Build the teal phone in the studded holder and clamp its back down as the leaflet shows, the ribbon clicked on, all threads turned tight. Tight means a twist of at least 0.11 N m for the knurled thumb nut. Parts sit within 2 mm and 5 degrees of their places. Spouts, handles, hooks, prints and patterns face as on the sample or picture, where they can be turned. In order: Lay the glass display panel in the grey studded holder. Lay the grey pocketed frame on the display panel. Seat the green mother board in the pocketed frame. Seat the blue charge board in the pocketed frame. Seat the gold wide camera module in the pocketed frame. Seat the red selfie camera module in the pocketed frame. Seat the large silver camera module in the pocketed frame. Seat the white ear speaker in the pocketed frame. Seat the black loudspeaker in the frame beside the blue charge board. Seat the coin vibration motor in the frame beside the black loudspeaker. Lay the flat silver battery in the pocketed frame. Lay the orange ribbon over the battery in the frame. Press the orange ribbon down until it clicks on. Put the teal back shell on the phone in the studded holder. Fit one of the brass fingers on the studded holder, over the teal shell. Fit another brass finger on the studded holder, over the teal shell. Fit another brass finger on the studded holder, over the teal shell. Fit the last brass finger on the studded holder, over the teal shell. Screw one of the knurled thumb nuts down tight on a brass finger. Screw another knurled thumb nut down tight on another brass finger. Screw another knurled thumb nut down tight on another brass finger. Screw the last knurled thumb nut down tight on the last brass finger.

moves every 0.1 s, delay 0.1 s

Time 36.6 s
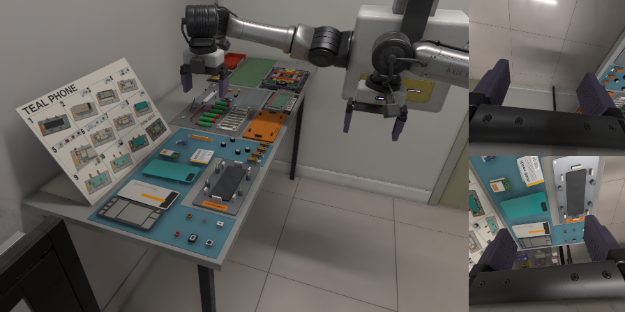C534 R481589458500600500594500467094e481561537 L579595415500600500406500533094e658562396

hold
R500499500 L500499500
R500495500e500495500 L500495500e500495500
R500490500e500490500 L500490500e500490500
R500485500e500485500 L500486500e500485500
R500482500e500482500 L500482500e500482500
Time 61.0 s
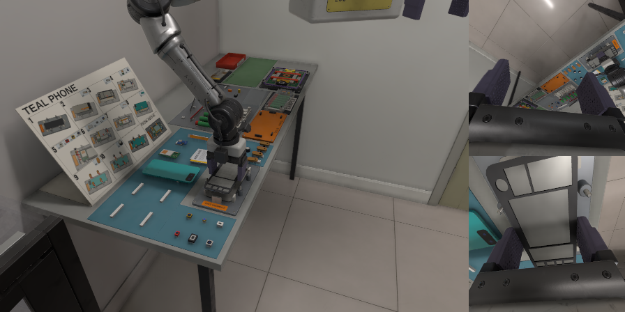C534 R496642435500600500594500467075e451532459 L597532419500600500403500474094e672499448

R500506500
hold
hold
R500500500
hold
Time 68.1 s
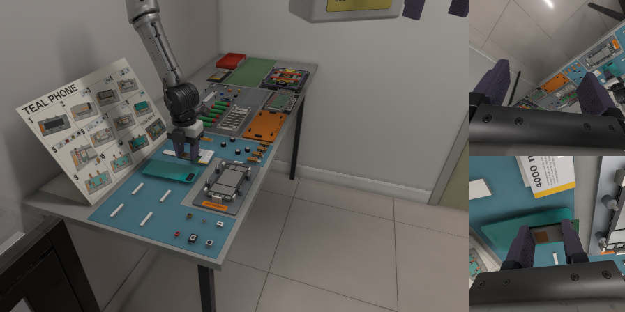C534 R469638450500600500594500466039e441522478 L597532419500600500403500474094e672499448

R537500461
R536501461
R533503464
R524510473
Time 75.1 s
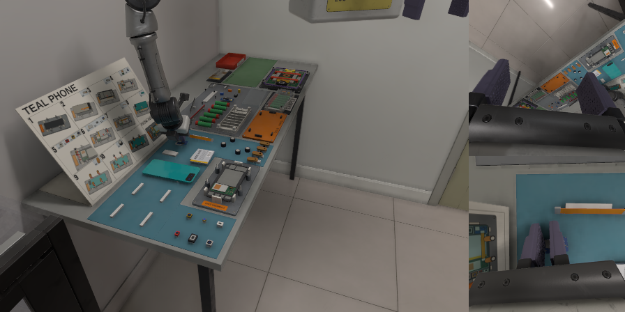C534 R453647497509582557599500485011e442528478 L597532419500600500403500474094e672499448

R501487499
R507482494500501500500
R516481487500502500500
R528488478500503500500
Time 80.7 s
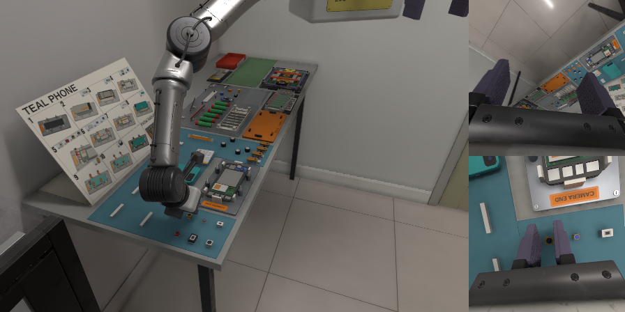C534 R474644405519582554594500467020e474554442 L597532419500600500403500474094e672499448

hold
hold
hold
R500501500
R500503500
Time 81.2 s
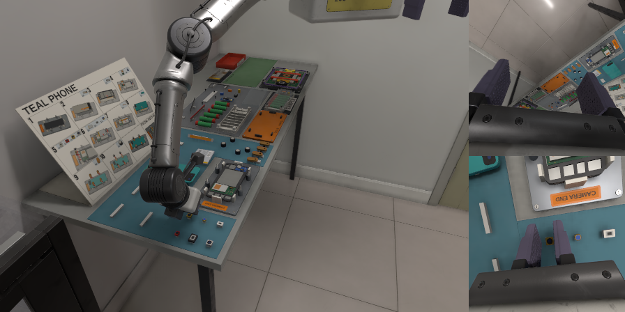C534 R474644405519582554594500467020e474554442 L597532419500600500403500474094e672499448

R501504500
R501504500
R499504500
R499503501
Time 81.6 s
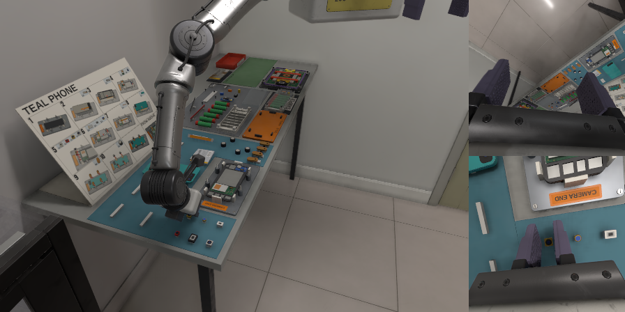C534 R474646405519582554594500467020e476555441 L597532419500600500403500474094e672499448

R500502501
hold
hold
R500500500500500500488
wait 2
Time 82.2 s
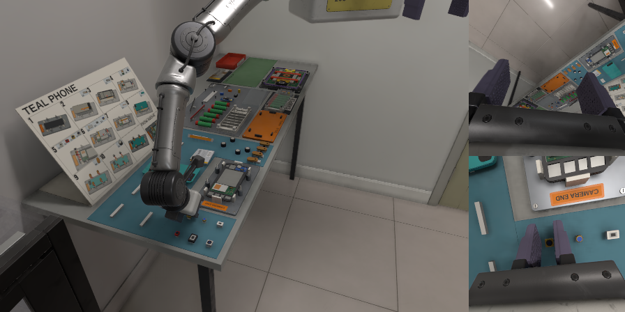C534 R474647405519582554594500467020e476556441 L597532419500600500403500474094e672499448

hold
hold
hold
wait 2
R500493500
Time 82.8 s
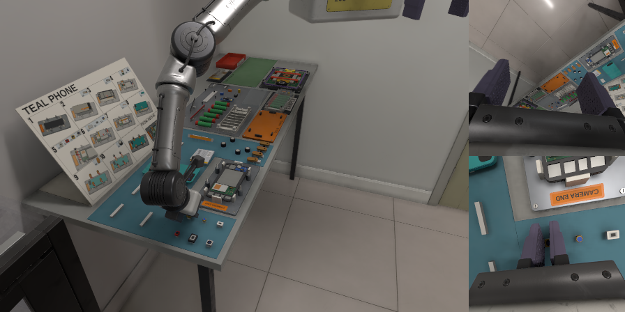C534 R474647405519582554594500467011e476556441 L597532419500600500403500474094e672499448

R502485502
R508481509
R518482519
R530489531
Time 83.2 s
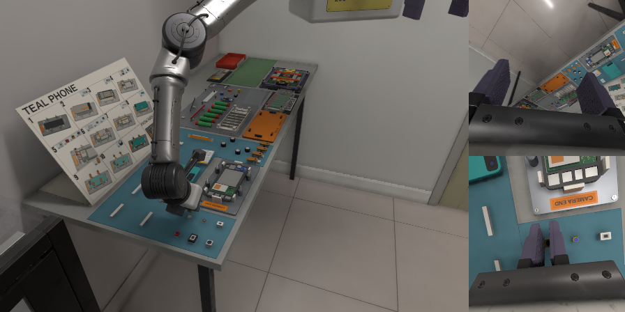C534 R476641408519582554594500467011e466547446 L597532419500600500403500474094e672499448

R536497536500500500500e480483515
R530502531
R520505520
R510509510
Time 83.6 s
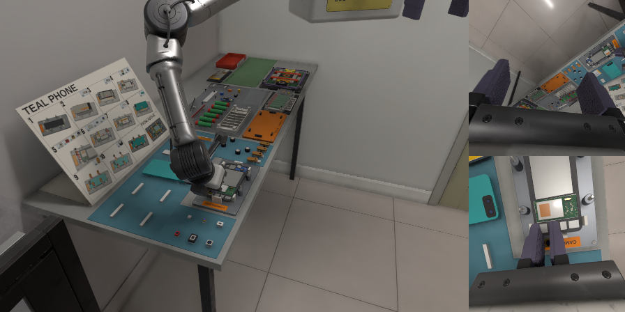C534 R489639422518582554595500467011e460543450 L597532419500600500403500474094e672499448

R503510503
R500507500
hold
hold
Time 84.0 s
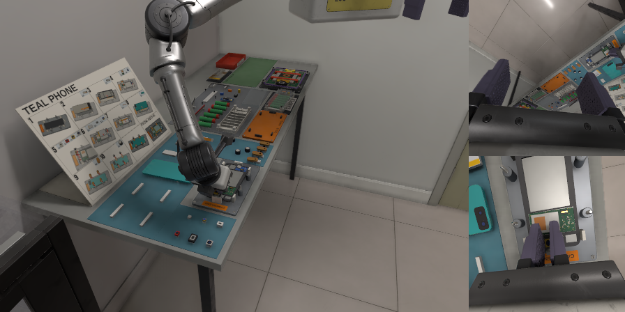C534 R490643423519582554594500467011e461545450 L597532419500600500403500474094e672499448

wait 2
R501501500
R501503500
R500504500
R500503500
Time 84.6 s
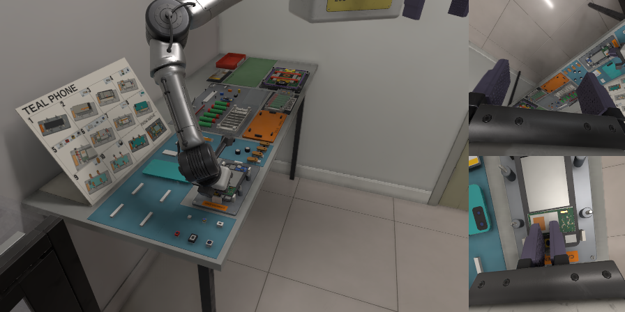C534 R491643423519582554594500467011e462546450 L597532419500600500403500474094e672499448

hold
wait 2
R499500500500500500504
hold
R500500500
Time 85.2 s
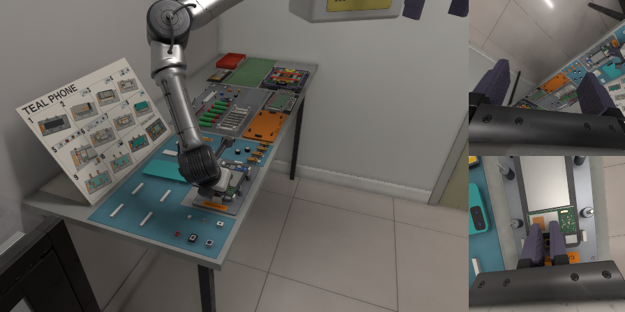C534 R490644423519582554594500467011e462546450 L597532419500600500403500474094e672499448

hold
hold
hold
R500497500
R500491500
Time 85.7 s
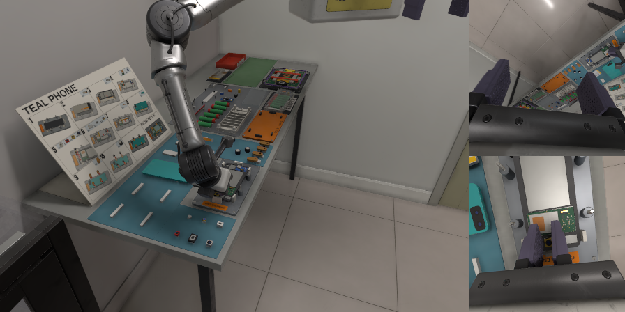C534 R491644423519582554594500467015e462545450 L597532419500600500403500474094e672499448

R499488498500496500503
R496490494500488500500
R494494490500477500500
R492498485500467500500
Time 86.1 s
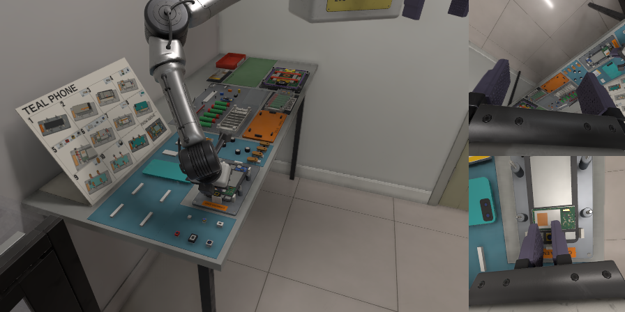C534 R489639421509582556599500485018e462544448 L597532419500600500403500474094e672499448

R490499483500461500500e517502480
R488500482500458500500
R487500481500458500500
R488500482500458501500
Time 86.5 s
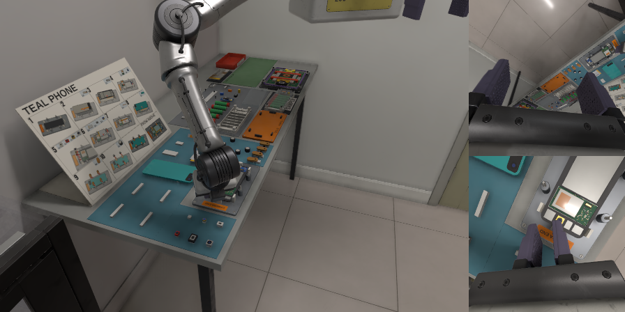C534 R484639413475582551590499544018e469544442 L597532419500600500403500474094e672500448

R489500482500458501500
R489500482500459500500e504494493
R488500481500458500500
R488500481500458500500
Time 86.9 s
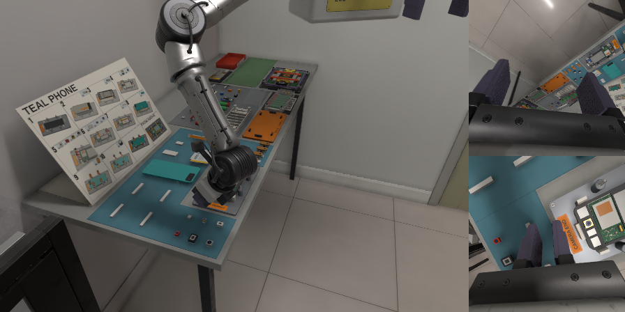C534 R479639405449582526546500589018e471542439 L597532419500600500403500474094e672500448

R488500483500459500500
R488500482500459500500
R488500482500458500500
R488500482500458500500e488489509
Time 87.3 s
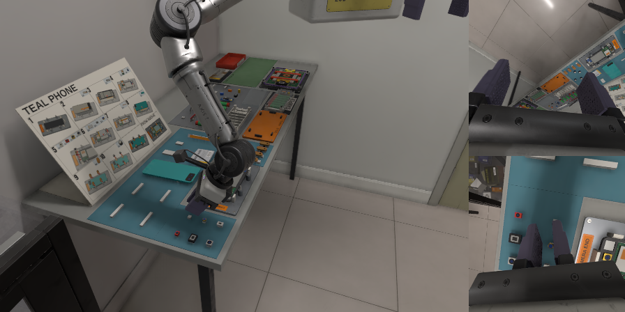C534 R474639396443582491484499599018e467539442 L597532419500600500403500474094e672500448

R488499482499459500500e487488510
R488499481499459500500e486490512
R488500482500458500500e485493515
R488500483500459500500e484496519
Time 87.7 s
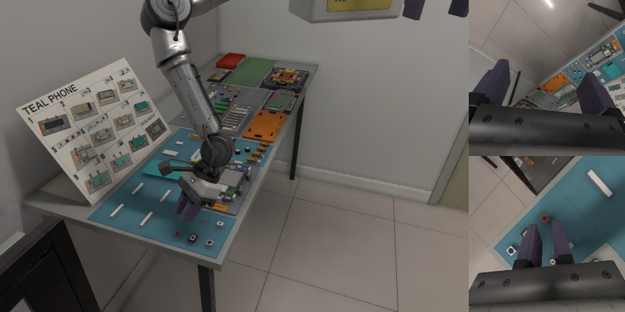C534 R470639388459582460429499570018e461535446 L597532419500600500403500474094e672500448

R489503485500464499500
R492508488499472499500
R496510492499483500500
R499511497500493500500
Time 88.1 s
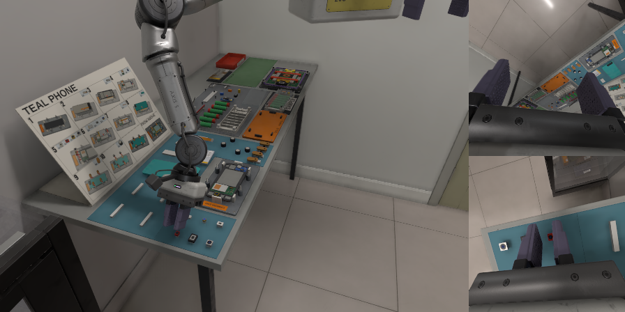C534 R466642383480582446406500534018e458536450 L597532419500600500403500474094e672500448

R500508499
R499504500
hold
R500500500500500500500
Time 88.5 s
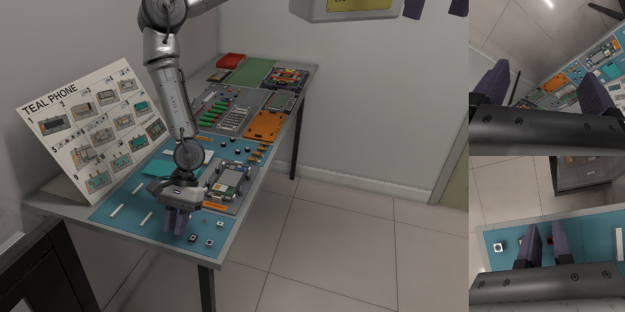C534 R466644383481582446406500533018e459538449 L597532419500600500403500474094e672500448

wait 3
R499501500
R499503499
R500504499
R500504500
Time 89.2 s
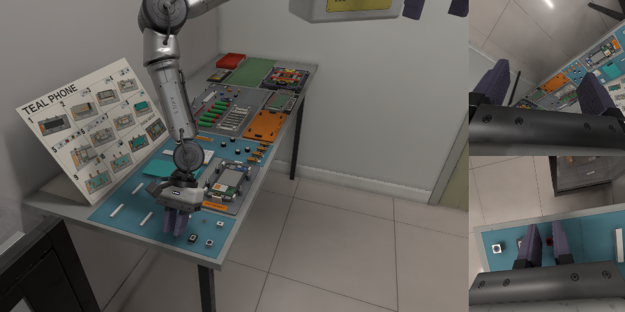C534 R466645383481582446406500533018e460539449 L597532419500600500403500474094e672500448

R500504500
R500503500
hold
hold
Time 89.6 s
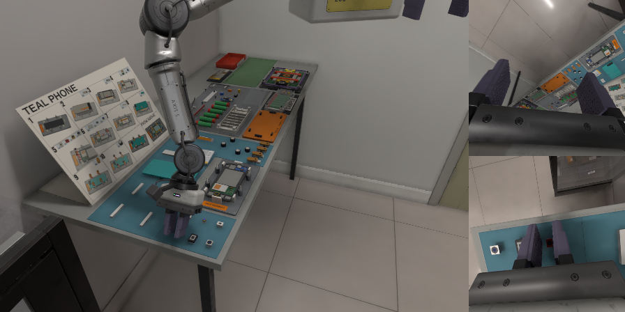C534 R466647383481582446406500533018e460539449 L597532419500600500403500474094e672500448

R499500500500500500488
hold
hold
hold
hold
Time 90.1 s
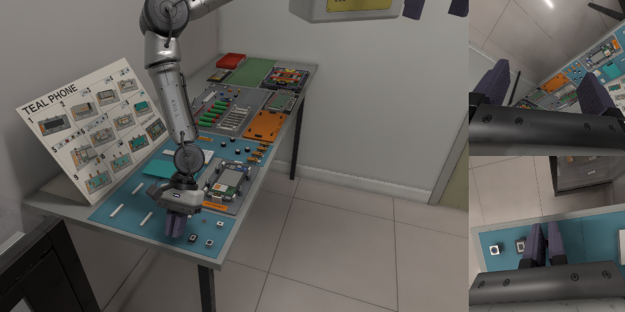C534 R466647383481582446406500533008e460539449 L597532419500600500403500474094e672500448

hold
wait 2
R500494500
R501488501
R505482506
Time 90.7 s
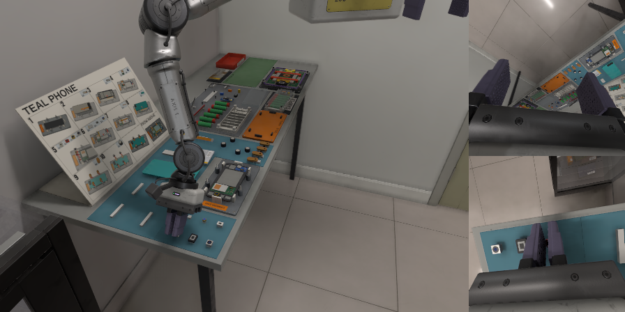C534 R466644383481582446406500533008e459538450 L597532419500600500403500474094e672500448

R512481514500500501500
R522488526501500502500
R530496535501500503500
R535499539501500503500
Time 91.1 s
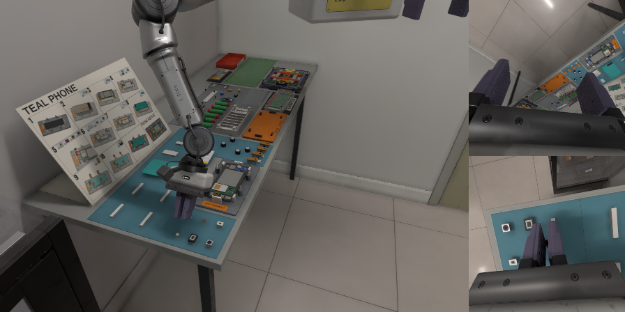C534 R474639393479582447406497533008e454534454 L597532419500600500403500474094e672500448

R535500539501500503500
R533500538501500503500e501504500
R531501536501500502500e504505496
R523503526501500501500
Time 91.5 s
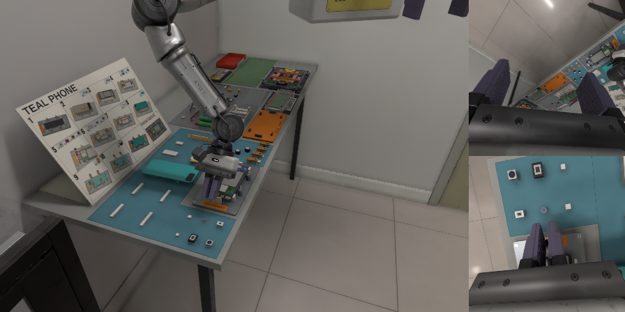C534 R488638411475582448406493533008e454535455 L597532419500600500403500474094e672499448

R513506515501500501500
R505509506
R502509502
R500506500
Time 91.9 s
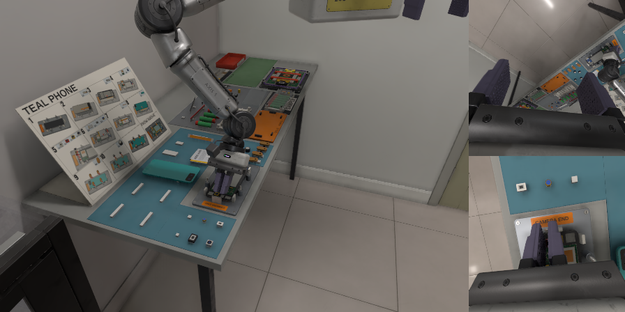C534 R492642415474582448406491533008e457538453 L597532419500600500403500474094e672499448

hold
hold
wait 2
R500501500
R500503499
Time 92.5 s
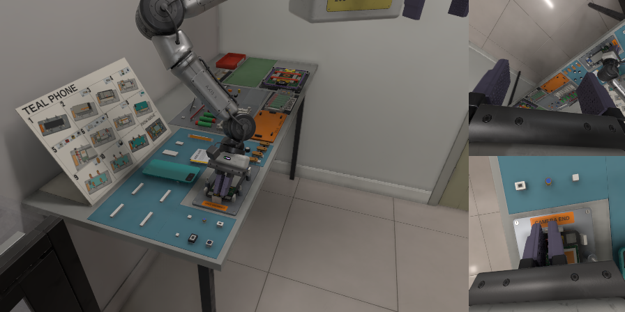C534 R492642415474582448406491533008e457539453 L597532419500600500403500474094e672499448

R500504499
R500503500
R500502500
hold
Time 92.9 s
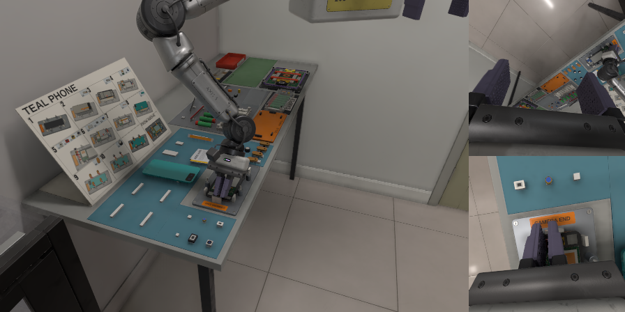C534 R492644415474582448406491533008e457540452 L597532419500600500403500474094e672499448

hold
hold
R500500500500500500504
hold
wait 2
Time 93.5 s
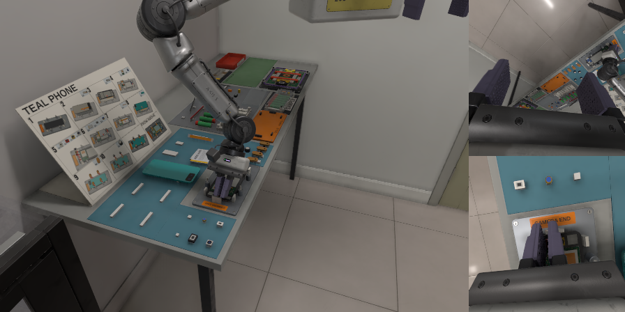C534 R492644414474582448406491533012e457540452 L597532419500600500403500474094e672499448

hold
hold
R500497500
R500491500
R498488496500504500510
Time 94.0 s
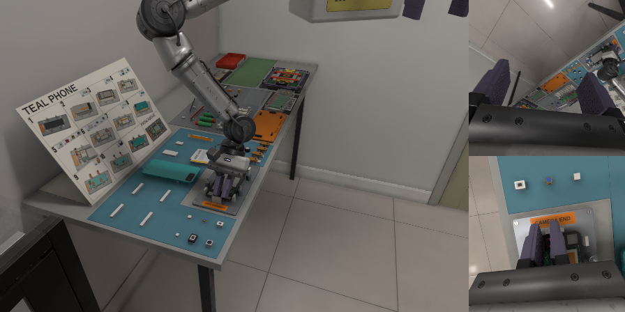C534 R492642414474582448406491533012e457539453 L597532419500600500403500474094e672499448

R497490490500512500500
R496494482499523499500
R494498474499533498500
R493500470499540498500
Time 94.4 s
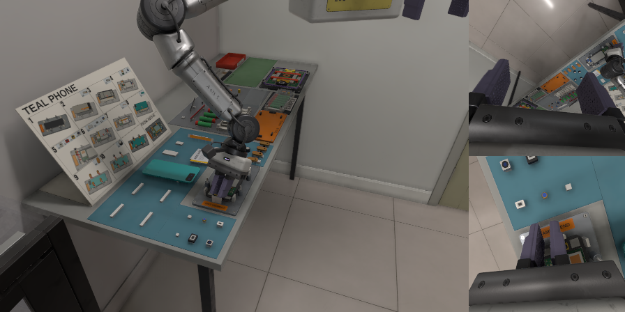C534 R490639407461582458421493561019e460539449 L597532419500600500403500474094e672499448

R492500469498542499500
R492500469498542500500e525509476
R492500469498542500500e527510477
R493500468498542500500e529512479
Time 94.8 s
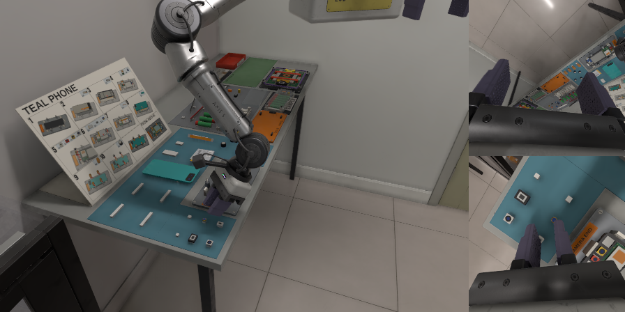C534 R487639393444582487473497596022e471544440 L597532419500600500403500474094e672500448

R492501470498541500500e531514480
R493503474498536500500e532515482
R495507480498528500500
R497510488499517500500
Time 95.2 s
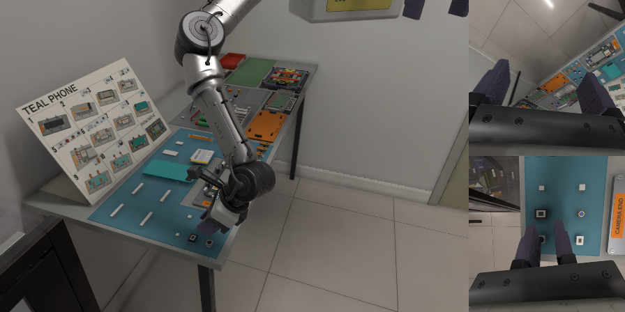C534 R484641382445582516527499596022e485551432 L597532419500600500403500474094e672499448

R498511495499507501500
R498508499
R499504500500500500500
hold
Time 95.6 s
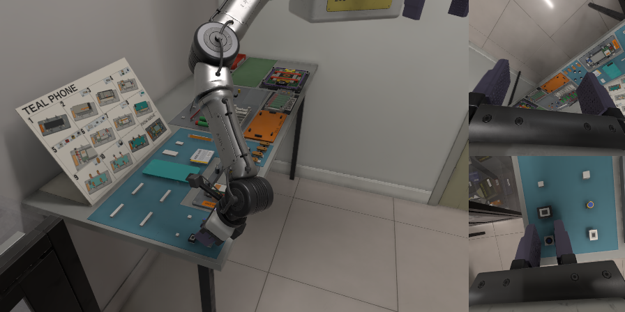C534 R484644381446582519533500594022e489554431 L597532419500600500403500474094e672499448

R500500499
hold
hold
R500502500
R499504500
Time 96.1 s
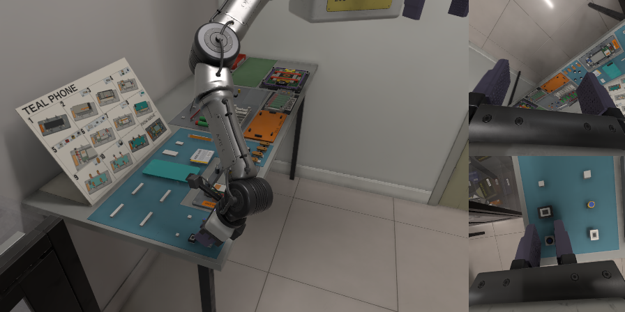C534 R484645380446582519533500594022e490554431 L597532419500600500403500474094e672499448

R499506500
R500505501
R501503501
hold
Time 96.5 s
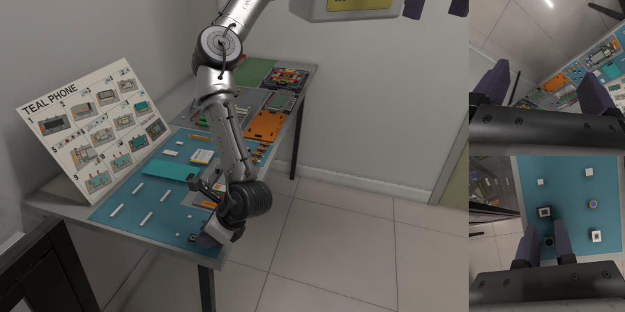C534 R484647381446582519533500594022e491556431 L597532419500600500403500474094e672499448

hold
R499500500500500500487
hold
hold
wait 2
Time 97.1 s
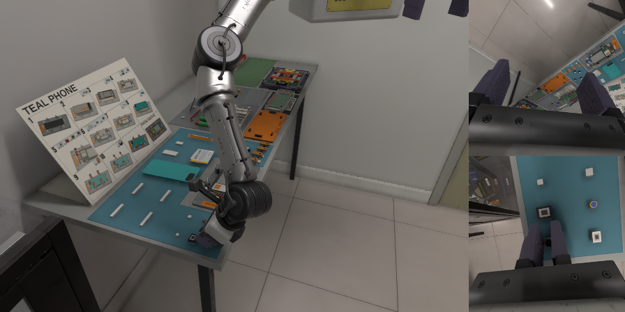C534 R484647381446582519533500594013e491556431 L597532419500600500403500474094e672499448

hold
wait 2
R500494500
R500487502
R499482509501500500500
